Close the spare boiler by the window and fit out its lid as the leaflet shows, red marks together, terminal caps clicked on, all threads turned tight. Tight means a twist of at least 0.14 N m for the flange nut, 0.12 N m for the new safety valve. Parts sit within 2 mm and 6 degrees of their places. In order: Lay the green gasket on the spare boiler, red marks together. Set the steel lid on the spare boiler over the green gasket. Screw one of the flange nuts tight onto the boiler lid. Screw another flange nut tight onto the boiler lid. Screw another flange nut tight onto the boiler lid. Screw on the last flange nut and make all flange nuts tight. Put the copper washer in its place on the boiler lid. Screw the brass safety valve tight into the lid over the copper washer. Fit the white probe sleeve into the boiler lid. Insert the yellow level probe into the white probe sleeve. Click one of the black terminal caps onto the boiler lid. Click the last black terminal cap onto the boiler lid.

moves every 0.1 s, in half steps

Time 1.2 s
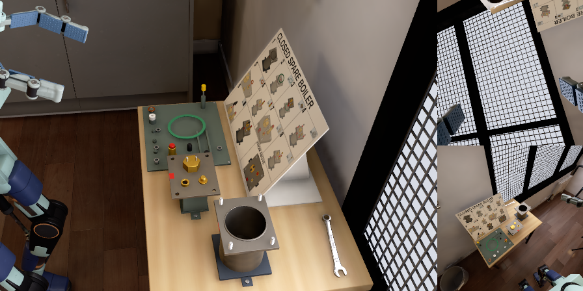C545 R454605403594534498502499600138e322556455

hold
B502498501
B506492505
B512485510
B518478515
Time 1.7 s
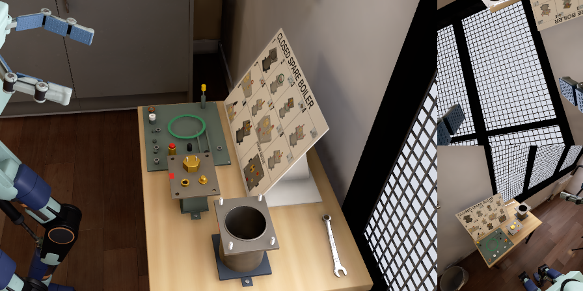C545 R457605401594534499501499600138e324556451

B523473518
B526470520
B526468521
B526469521
B524471520
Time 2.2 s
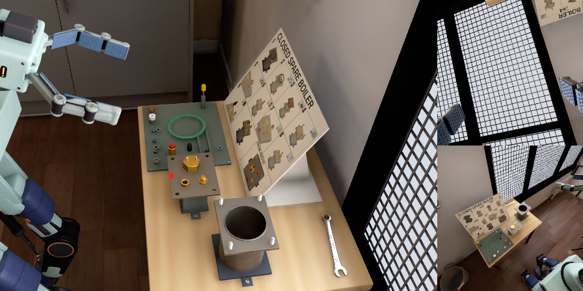C545 R473605392594534507493499600138e337556432

B520475516
B516480513
B510488508
hold
hold
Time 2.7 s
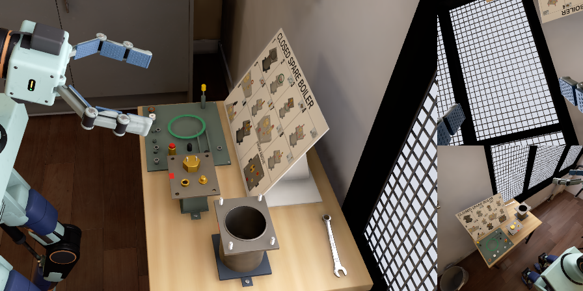C545 R483606388593534511489499599138e345556422

hold
hold
hold
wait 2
R500504500
R500518500e500518500
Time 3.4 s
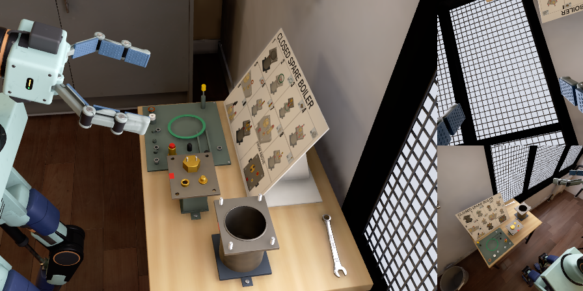C545 R483605388593534510489499599138e345556422

R500536500e500536500
R500546500e500544500
R500546500e501542498
R500538500e500542500
R500524500e499534504
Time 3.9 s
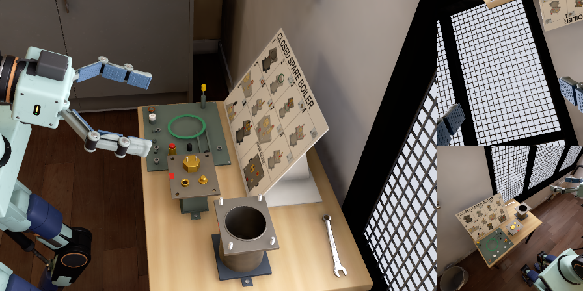C545 R483617388593534511489499599138e345567422

hold
hold
hold
R500502500
hold
hold
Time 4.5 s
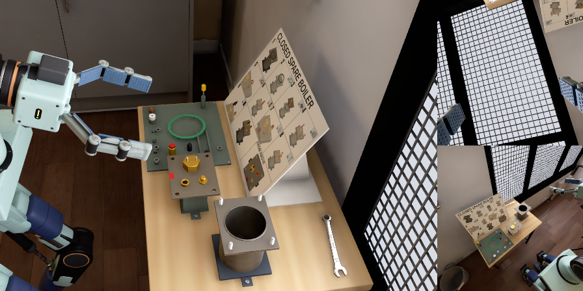C545 R483618388593534510489499599138e345569422

R502506507496496501500
R503516519490490506500
R505528535483484510500
R506538547474478512500
R504552561467470514500
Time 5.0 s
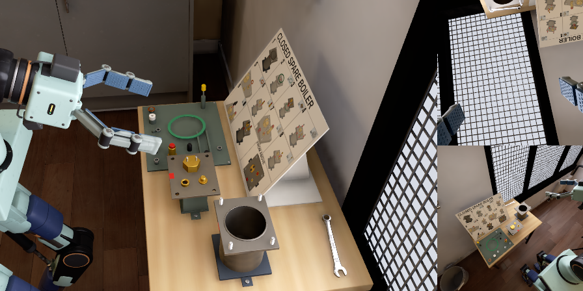C545 R484623395590542516478511597138e347567422

R501564571460462518500
R495574579453454520500e529488491
R486582581449448521500e532488490
R475592582444438522500e537486494
R466598580440430523500e544486498
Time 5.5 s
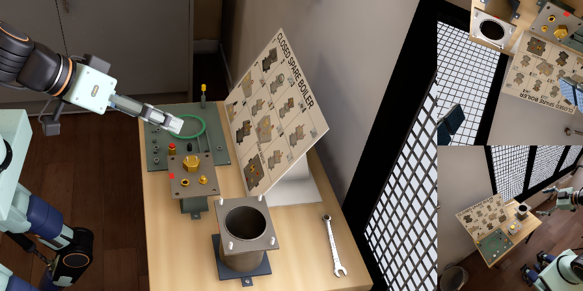C545 R481644416569567527435541563138e355564420

R457598573436424522500e546488500
R450596563435418519500e548488501
R443592549435410519500
R441588536435404519500
R444578524435400519500
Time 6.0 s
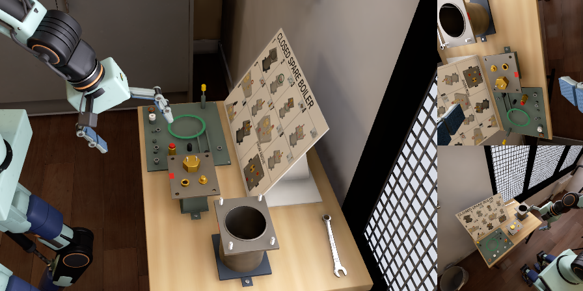C545 R469668431537591520411541479138e368561421

R455566515437398518500
R492554514443406511500
R540546528452420499500
R564546548464432494500
R554546567476444496500
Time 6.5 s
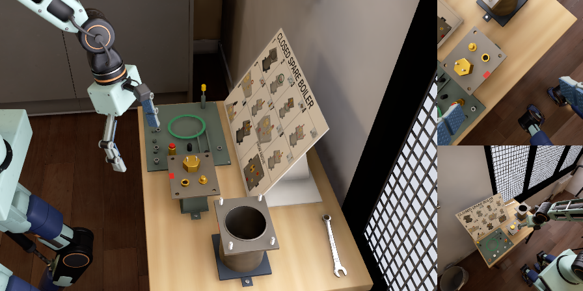C545 R469686439524597491468499405138e389560427

R537546576486450496500e581512522
R526544586493454496500e574514512
R518542592501458496500e569516506
R508540600505458497500e563518503
R501534602509462498500e558518499
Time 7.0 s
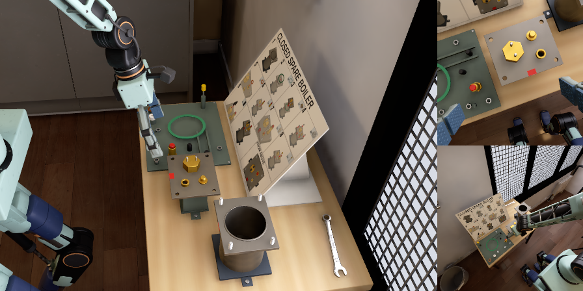C545 R475697460529596495508492401138e410564430

R496526598513466499500e551518495
R490518591515470500500e543516493
R488512582515474500500e538516492
R487508569513478499500e531514492
R489504555511484499500e525512492
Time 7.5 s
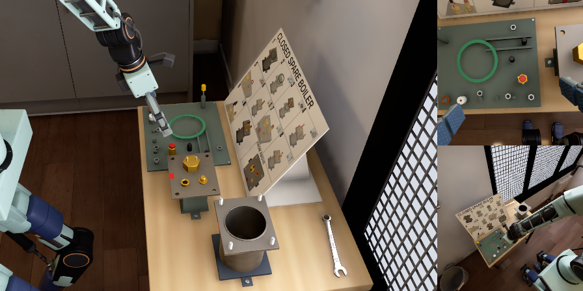C545 R473702485528595513536502407138e422569429

R491502541510488501500
R493500525
R497500510504496501500
hold
hold
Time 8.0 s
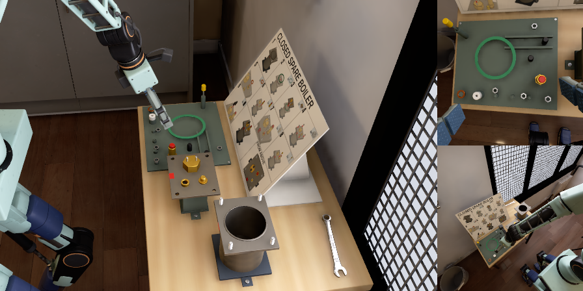C545 R471702493527594521544507411138e425570428

hold
R499500502500504500500
R507506506499514502500
R513514512498524506500
R518518517498530508500
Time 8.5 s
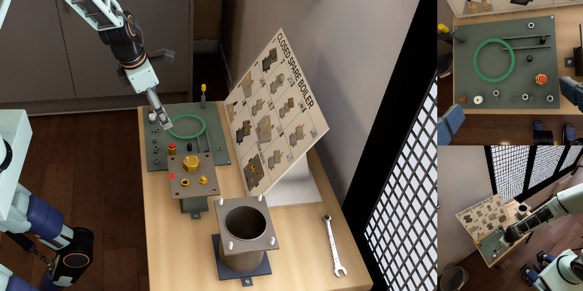C545 R472703494527594519538508408138e426571431

R518520517498534508493
R518518519498536508500
R519518520496536505500e531526531
R520518518496536505500e531526531
R520520518497536503500
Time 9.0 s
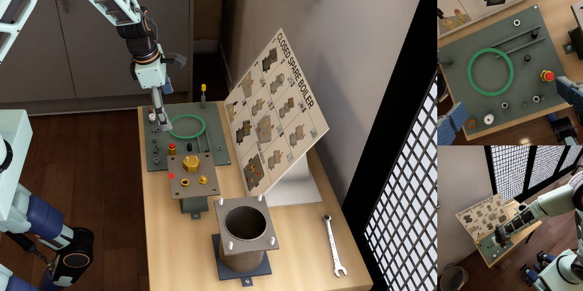C545 R478709499524597507502507400131e435578439

R519520520497536503500
R518520519497536503492
R518518517498536501500
R520518518498536499500
R519518520498536499500
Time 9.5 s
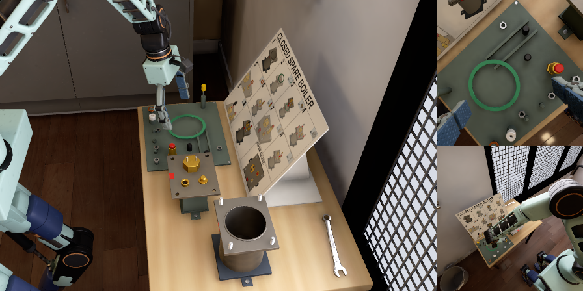C545 R483714504521598497467504406123e440585450

R518518519496536499500
R518518519496536499500
R519518520497536497500
R519518520497536497500
R518518517497532497500e514536533
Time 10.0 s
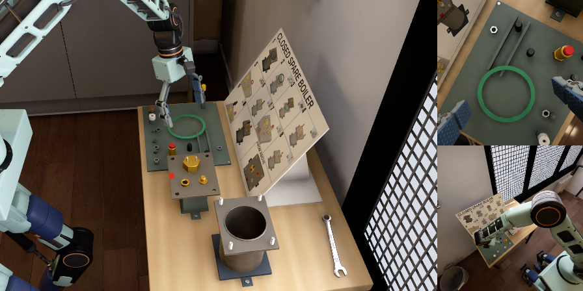C545 R488719510518597486437501422123e444594461

R511520511497520497500e511528522
R505522504499510498500
R502514501
hold
hold
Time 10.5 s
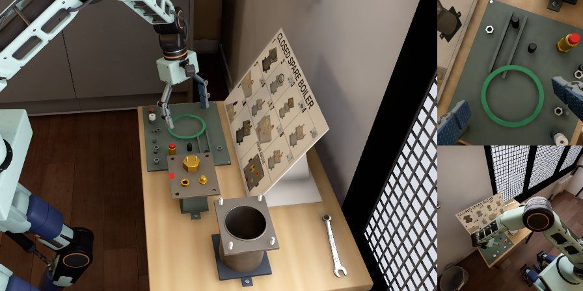C545 R490723511518597483429500429123e446599464

hold
R499504504494500492500
R498510506489500487500
R496516505487500486500
R499520502491500489500
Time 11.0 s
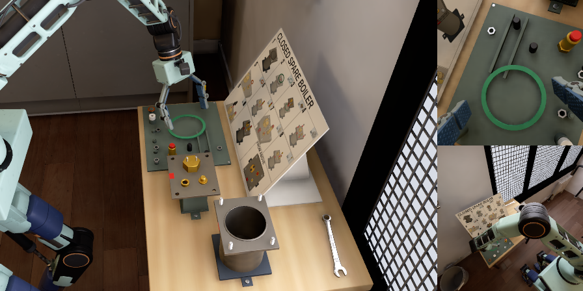C545 R489725512525594477429501429123e443601470

R500528500
R500534500
R498528499
R500520500
hold
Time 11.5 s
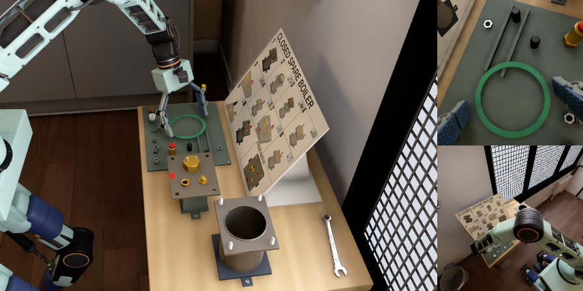C545 R489733512527593475429501429123e443605475

hold
hold
R498500499498500499482
hold
R500500500500500500500
hold
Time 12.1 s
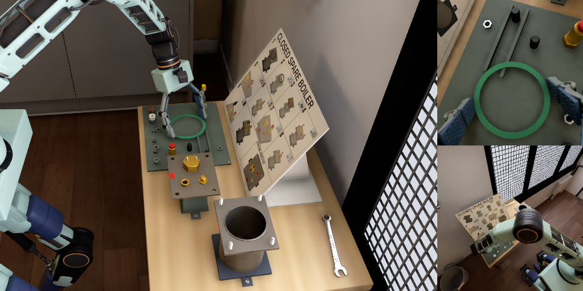C545 R489733512527593474429501429110e443605475

hold
hold
hold
hold
R500484500
R500466500
